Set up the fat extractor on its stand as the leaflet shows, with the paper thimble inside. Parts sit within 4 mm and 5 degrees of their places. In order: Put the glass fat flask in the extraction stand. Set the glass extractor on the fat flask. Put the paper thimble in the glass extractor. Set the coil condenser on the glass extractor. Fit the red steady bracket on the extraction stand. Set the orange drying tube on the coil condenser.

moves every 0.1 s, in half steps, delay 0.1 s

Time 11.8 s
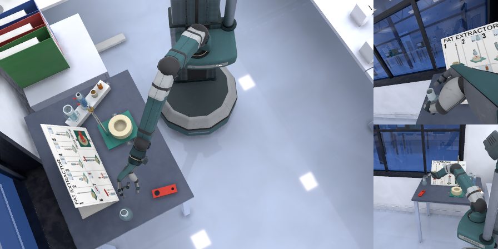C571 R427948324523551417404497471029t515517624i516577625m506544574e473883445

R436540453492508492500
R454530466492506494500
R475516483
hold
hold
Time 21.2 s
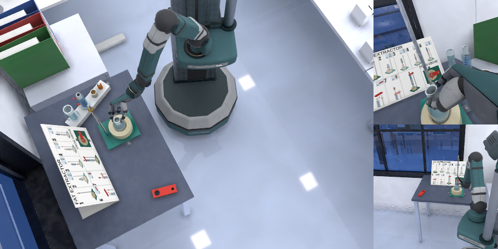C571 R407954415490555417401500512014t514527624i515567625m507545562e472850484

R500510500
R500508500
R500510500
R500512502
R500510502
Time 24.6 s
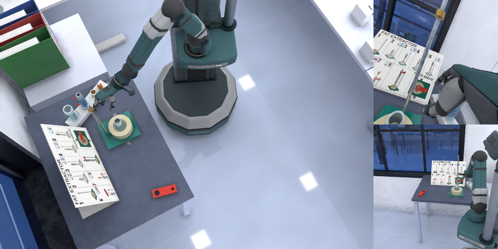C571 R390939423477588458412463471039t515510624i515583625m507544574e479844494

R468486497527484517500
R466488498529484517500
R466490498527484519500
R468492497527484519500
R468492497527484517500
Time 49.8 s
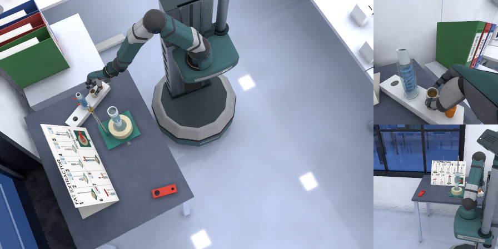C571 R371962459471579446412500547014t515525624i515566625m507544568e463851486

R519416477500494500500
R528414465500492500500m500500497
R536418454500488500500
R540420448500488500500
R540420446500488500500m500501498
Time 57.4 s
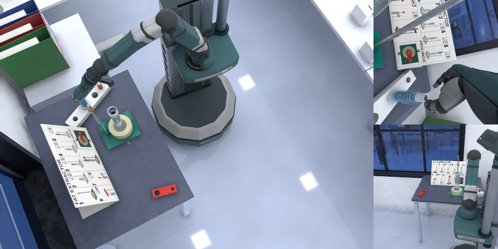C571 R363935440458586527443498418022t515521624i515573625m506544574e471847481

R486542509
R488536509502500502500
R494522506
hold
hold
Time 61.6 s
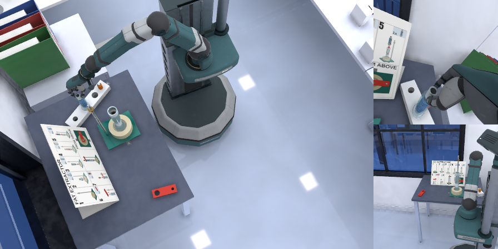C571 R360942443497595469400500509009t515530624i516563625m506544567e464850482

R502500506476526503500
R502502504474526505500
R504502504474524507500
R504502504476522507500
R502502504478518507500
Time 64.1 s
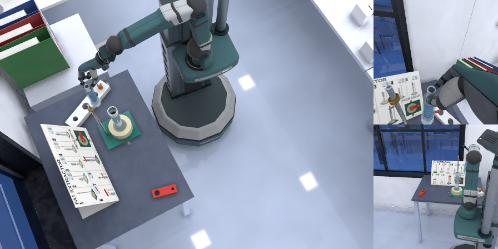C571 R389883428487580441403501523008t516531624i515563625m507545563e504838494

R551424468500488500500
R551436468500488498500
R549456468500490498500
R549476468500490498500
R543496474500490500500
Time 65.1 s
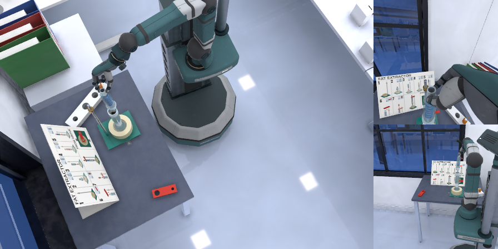C571 R407874418496580440400502509008t516531624i515563625m507545563e512838498

R502522500500500500500
R500518500
R500510500
R500504500
Rt500515496
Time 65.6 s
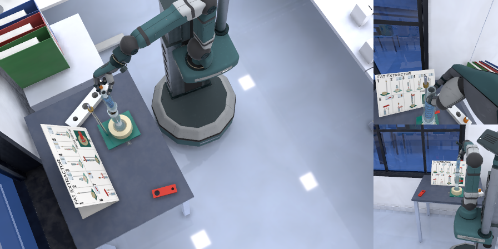C571 R407877418496580440400502509008t516531624i515563625m507545563e512838499

hold
hold
hold
hold
hold
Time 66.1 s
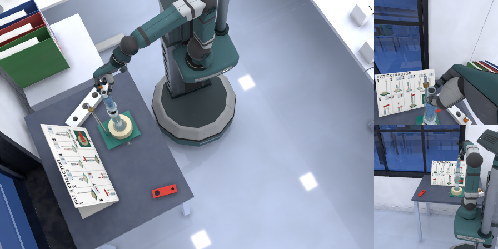C571 R407877418496580440400502509008t514531624i515562625m507545563e512838499

hold
hold
hold
hold
hold
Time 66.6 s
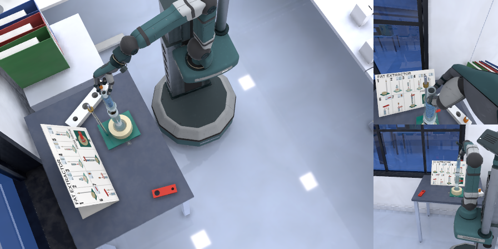C571 R407877418496580440400502509008t514531624i515562625m507545563e512838499

hold
hold
hold
hold
hold
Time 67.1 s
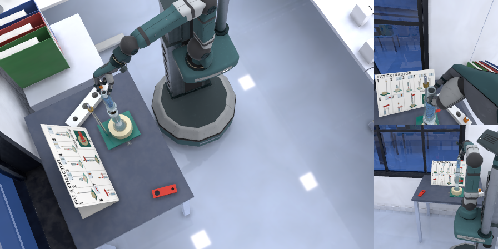C571 R407877418496580440400502509008t514531624i515562625m507545563e512838499

hold
hold
hold
hold
hold
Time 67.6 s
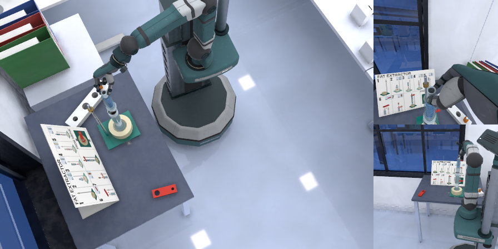C571 R407877418496580440400502509008t514531624i515562625m507545563e512838499

hold
R500502500500500502500
R500504498500498504500
R502506498
R502508500500498502500t502516495
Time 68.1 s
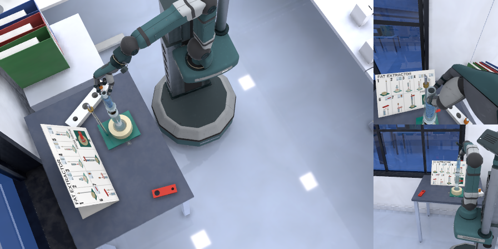C571 R407878417495580440400500508008t514531624i515562625m507545563e512838499

R500510500
R500510500498500502500
R500510500
R502510500
R500510498
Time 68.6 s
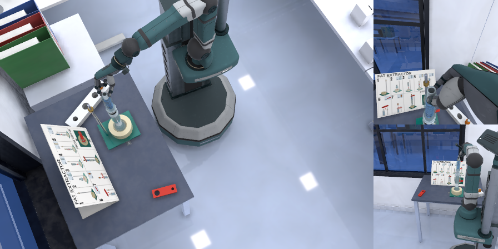C571 R407881417494579440400499508008t514531624i515562625m507545563e512838499

R500510498498502500500
R500508498496502500500
R502506498496502500500
R500506498
R500508498498502500500
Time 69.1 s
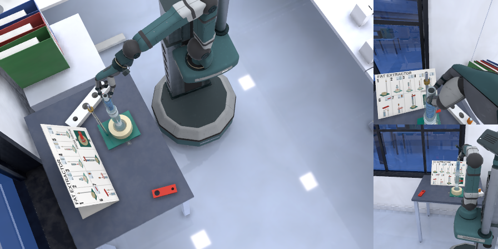C571 R407883417493578438400499509008t514531624i515562625m507545563e512838499

R500508498496502500500
R502506498496502500500
R500506498496502500500
R500508498
R500508498496500500500
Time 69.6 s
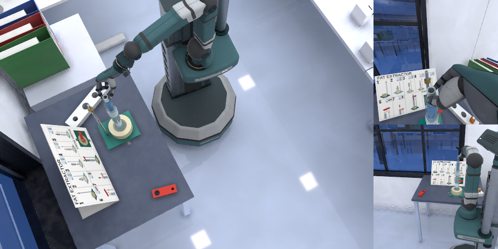C571 R407886416492576435401499511008t514531624i515562625m507545563e512838499

R500506498496502502500
R500506498496502500500
R500506498
R502504498498500500500
R502504500
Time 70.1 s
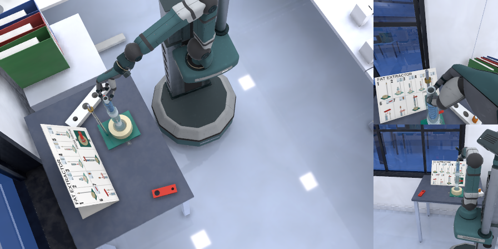C571 R407887415491574433401499512008t515531624i515562625m507545563e513838499

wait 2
R498502500t502512497i502489497
Rt501504499i501496499
Rt500499500i500501500
Rt499497500i499503500
R500500500t499495500i499505500
Rt500491500i500509500m500498503
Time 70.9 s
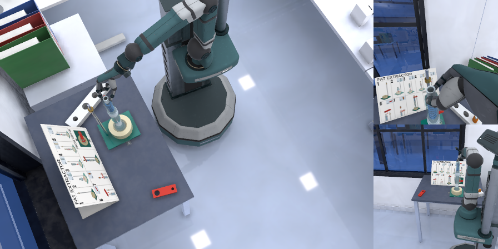C571 R407887415491574433401499512015t515526625i515567625m507545563e513838499

Rt500494500i500506500m500499503
Rm500499509
Rm500499507
Rm500500506
R500498502500500500500t500495500i500505500
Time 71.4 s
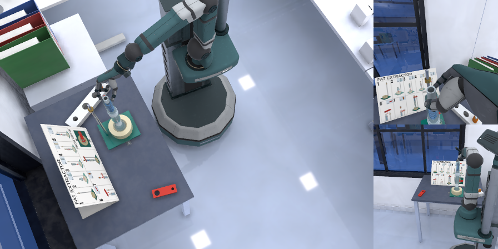C571 R407887415491574433401499512021t515522625i515572625m507543572e513838499

R500482508t500491500i500509500m500500502
R501462518502500502500
R499448520508496508500m500500501
R493442518515490513500
R487444517519488513500
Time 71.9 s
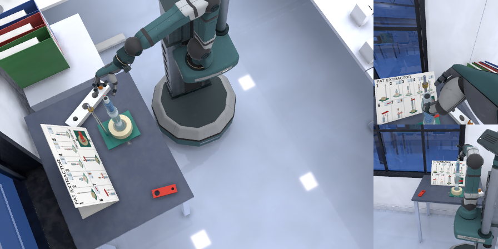C571 R406877420489577438401493509034t515513625i515581625m507543574e515839501

R485450513517490513500
R488460509513492511500
R492470508510494508500
R496484504
hold
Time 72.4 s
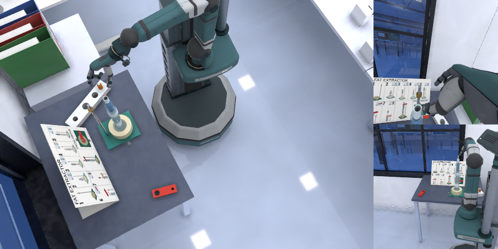C571 R404867422486583446401484500034t515513625i515581625m507543574e514839500

R500500500
hold
B501500501
B506500507
B515500519
R502500496 B525501533
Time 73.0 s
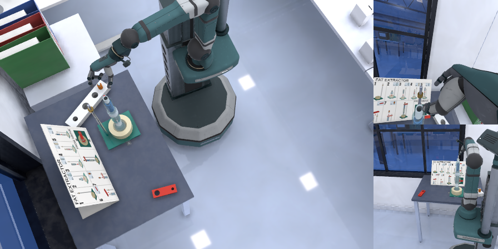C571 R409867415488583445401484497034t515513625i515581625m507543574e516839497

B535501546
B544502555
R502500498 B550503565
R502500496500498502500 B554504570
B557504572
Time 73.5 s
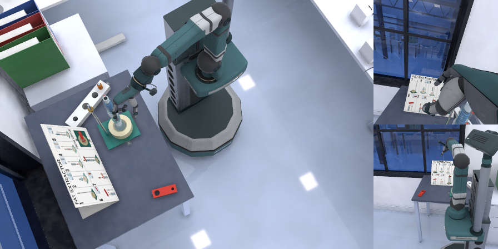C571 R441867377500583444404484476034t515513625i515581625m507543574e529839479

R502500500500500500500 B558504572
B557504571
B553503567
B547503559
B540502551
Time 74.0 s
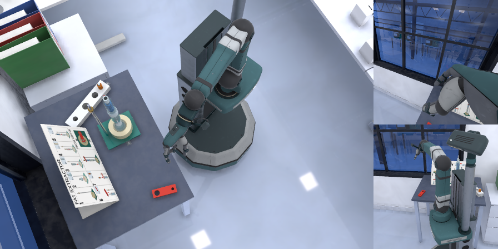C571 R492867340514583446414484452034t515513625i515581625m507543574e551839462

R498498502 B531502538
B520501525
R496500502 B510501511
R496500502
hold
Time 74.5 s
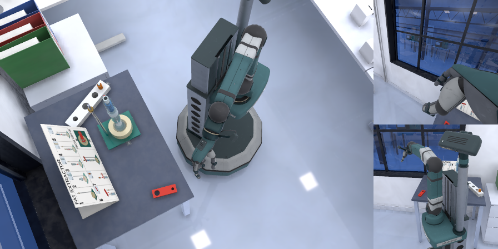C571 R510867331519583447418484445034t515513625i515581625m507543574e559839457

R500500500500500500500
hold
hold
hold
R494518500502496508500 B500500500
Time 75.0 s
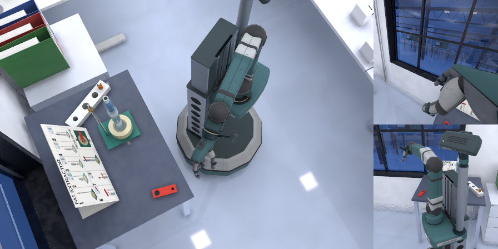C571 R510868331518583447418483445034t515513625i515581625m507543574e558839457

R488540503507490516500
R484558505509488522500
R482566505509486526500
R482570507509484528500
R480570507511484530500
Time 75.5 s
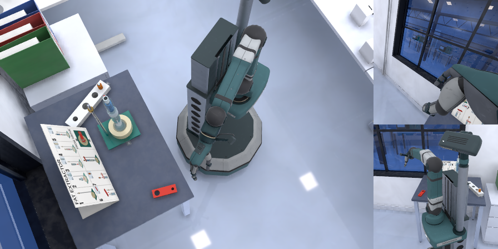C571 R505883333507589455430472434034t515513625i515581625m507543574e558838457

R478572507511484530500
R480572505511484528500
R480570505511484528500
R480568507511484530500
R482570505511484530500
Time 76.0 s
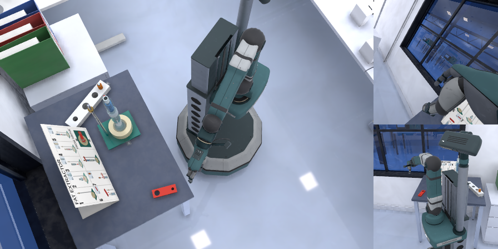C571 R499903335487593465451463421034t515513625i515581625m507543574e556838452

R482570505513484527500
R482570505513484527500
R482568505511484528500
R482568503511484530500
R484568503511484530500
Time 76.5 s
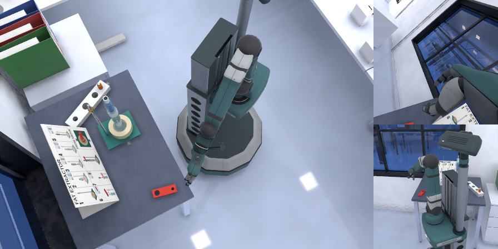C571 R494922336467590472474463411034t515513625i515581625m507543574e552838444

R484568503511484528500
R484566503513484527500
R484568503513484527500
R484568503511484530500
R484566501511484530500
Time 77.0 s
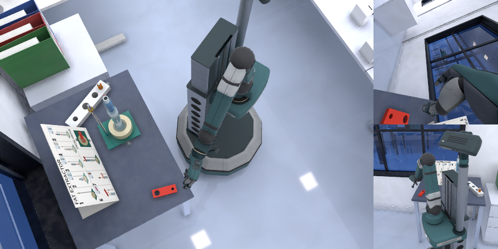C571 R488942337445580476500471404034t515513625i515581625m507543574e544841431

R484566501511486528500
R484566501511486528500
R484566503513486529500
R482566501513486529500
R482566501513486529500
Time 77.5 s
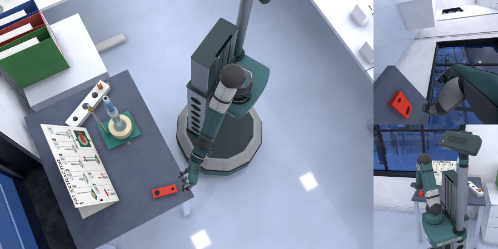C571 R483958337430567476517484403034t515513625i515581625m507543574e535848415

R482564499511486530500
R482558499511488528500
R482548499509490522500
R484536499507494516500
R492520498504496510500
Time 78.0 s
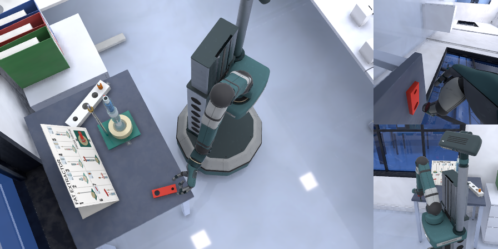C571 R478972337419552475529499404034t515513625i515581625m507543574e526858403

hold
hold
hold
R486514497500502498500
R474528491500506496500
R470536491
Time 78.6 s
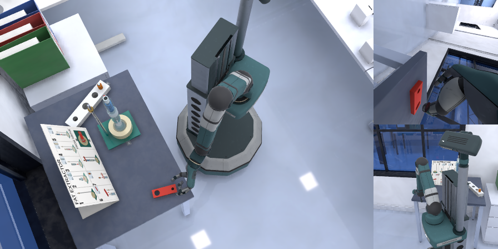C571 R475975336418552476528500404034t515513625i515581625m507543574e523861400

R472536491502504498500
R476530493500504500500
R482522495
R492512498
R498504500
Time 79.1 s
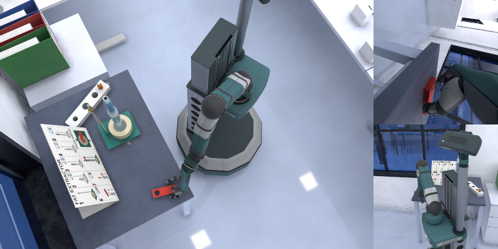C571 R469982334418553479525500403034t515513625i515581625m507543574e519868396

hold
R500500500
Rt500506500i500495500
R502500500
Rt500506500i500495500
R502500502t500505500i500495500
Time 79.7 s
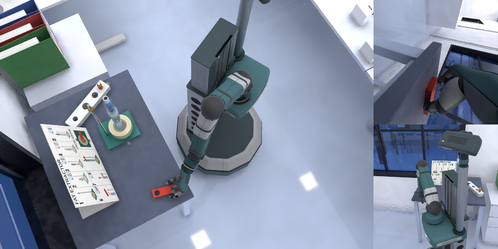C571 R470983334418553479525500403026t515519625i515576625m507543574e519868395

Rt500504500i500495500
Rt500504500i500495500
Rt500501500i500498500
Rt501505499i501495499m500500498
Rm500500497
Rt500507499i500493499m500500497
Ri500494499m500500497
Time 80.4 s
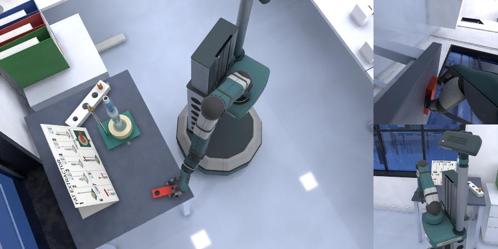C571 R470983334418553479525500403021t515521625i515572625m507543571e519868395

Rm500500497
Rm500500497
R500498500502500498500
R500498498504504490500m500501498
R498496498503508482500
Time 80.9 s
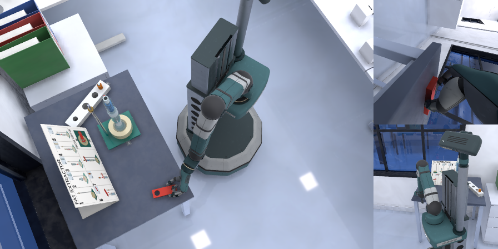C571 R470983334419556480524500403022t515521625i515572625m507544568e519867396

R498496498505512474500
R498494496507514470500
R496494496507516468500
R496496498505518468500
R496496498503520470500
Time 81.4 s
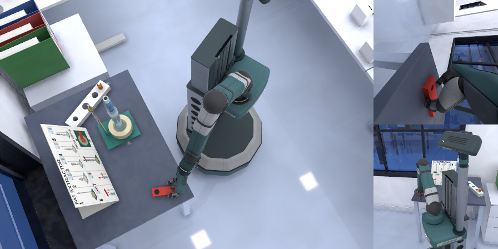C571 R469982334438578495508500400022t515521625i515572625m507544567e521862400

R496496496501522470500
R496496496501524470500
R496496498501524472500
R496496498499524474500
R496498498497526474500
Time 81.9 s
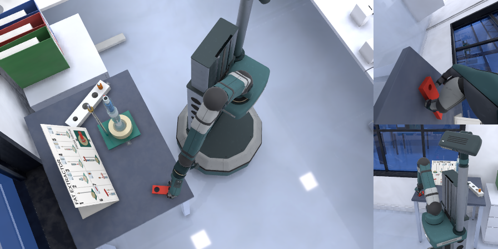C571 R469982334459591505488500401022t515521625i515572625m507544567e521861402

R496498498495528476500
R496498500495528476500
R496498500493528478500
R496500500493528478500
R496500500491530480500
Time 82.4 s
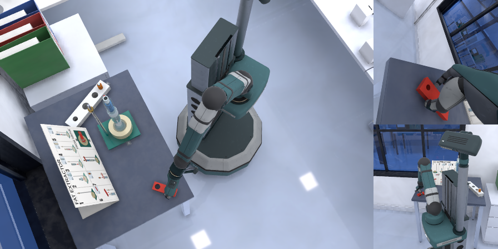C571 R469982334482598508462500408022t515521625i515572625m507544567e519861402

R496500502491530480500
R496500502489530480500
R496500502489530482500
R496500502487530483500
R496500502487530485500
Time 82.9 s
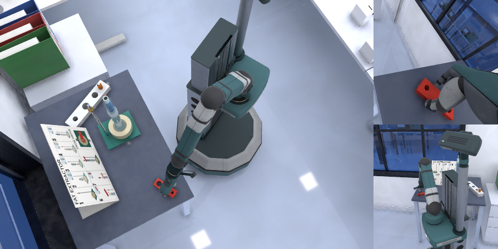C571 R469982334501600499437500422022t514521625i515572625m507544567e518862403

R496500504485530485500
R498500504485530485500
R498500504483530487500
R498500504481530487500
R498500504481528487500
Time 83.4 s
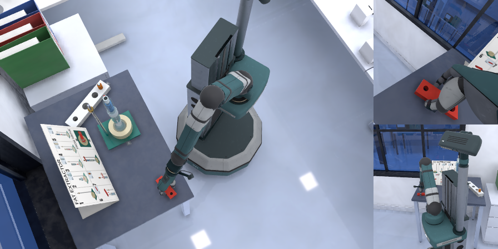C571 R468982334512598482417500444022t514521625i515572625m507544567e518861404

R498502506481528489500
R498502504479528489500
R500502504477526489500
R500502506476526491500
R500502506474524491500
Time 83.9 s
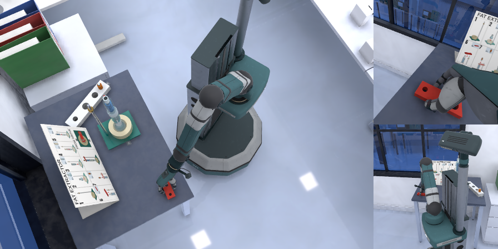C571 R468982335515590459406500467022t514521625i515572625m507544567e517861404

R500502506474522493500
R500504506476520493500
R502502504480516495500
R502502502484510497500
R500502502492506498500
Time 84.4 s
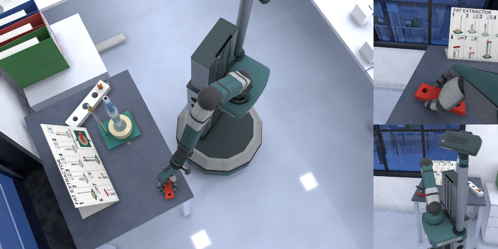C571 R468982335511579439401500483022t514521625i515572625m507544567e515863403

hold
R500500500
hold
Rt502508499i501492499
Rt502515497i502485497
Rt503522494i503479494m500500499
Ri503479494m500500497
Rt502523494i503478494
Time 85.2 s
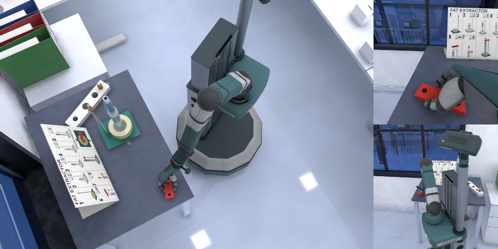C571 R468982335511578438401500484020t515522624i515571625m507544566e515864403

Rt502522494
Rm500501499
R500496500
R500474500
R500448500
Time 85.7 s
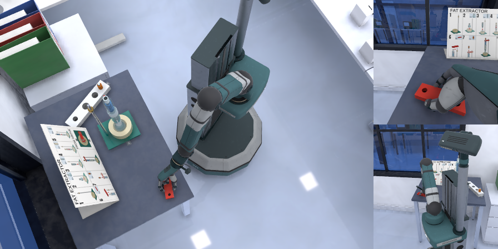C571 R468980335511578438401500484021t515522624i515571625m507545563e516862404

R500424500
R500412500
R502410500
R502416500
R500432498
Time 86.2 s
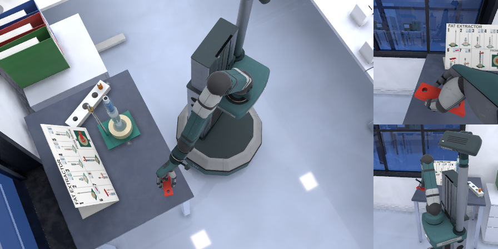C571 R468958335510578438401500484021t515522624i515571625m507545563e527850416

R500452498
R500474498
hold
R500500500
hold
hold
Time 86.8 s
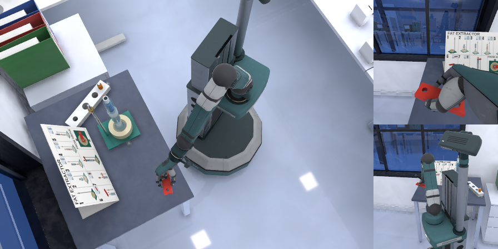C571 R468951335511578438401500484021t515522624i515571625m507545563e530847420

B502500496
B506500490
B510500483
B514500476
B518499468
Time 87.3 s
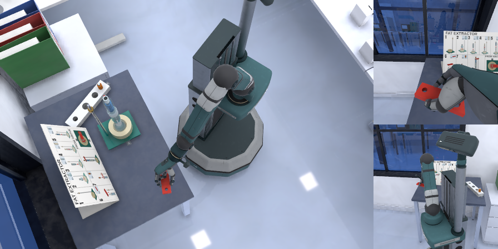C571 R466951336508578438401500488021t515522624i515571625m507545563e531847418

R500500500 B521499461
B525499457
B529499451
R500500500 B532498444
B534498439
